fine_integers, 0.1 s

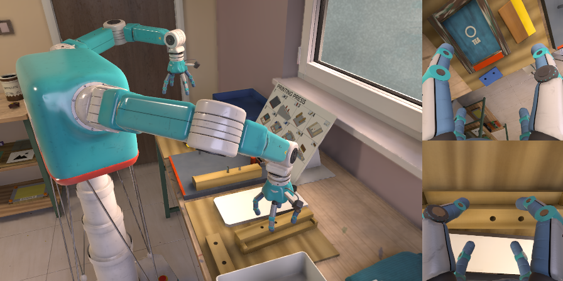R 385 -510 69, 0 1 -100, -58 81 0, 86, tips 0 -50 123, 50 0 123, 0 50 123, -50 0 123. L 470 211 236, 0 0 -100, 0 -100 0, 126, tips 0 73 123, 73 0 123, 0 -73 123, -73 0 123. Base. Camera -134 -1009 703, 46 75 -48, 84 -54 -3
38472,-50980,6915,-9585,29905,79,8617,0,-4989,12309,4993,0,12332,0,4968,12316,-4983,0,12327,47041,21062,23565,31416,8,-29,12610,0,7272,12312,7279,0,12308,0,-7277,12309,-7280,0,12308,0,0,0

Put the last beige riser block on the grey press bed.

38442,-51038,5872,-9588,29911,81,7531,0,-4409,12308,4504,0,12332,0,4481,12315,-4491,0,12327,47048,21064,23562,31419,15,-13,12610,0,7273,12312,7279,0,12308,0,-7277,12309,-7280,0,12308,15,-1,0
